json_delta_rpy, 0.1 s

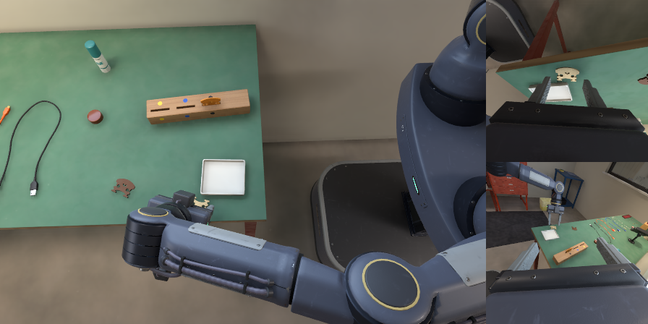R 435 -283 307, 59 73 -34, 80 -48 37, 110. L 655 88 36, -13 -41 -90, 95 -31 0, 60. Camera 546 247 694, 0 -36 -93, -100 3 -1

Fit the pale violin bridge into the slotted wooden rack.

{"left": {"position": {"x": -0.9, "y": 0.1, "z": -4.6}}}
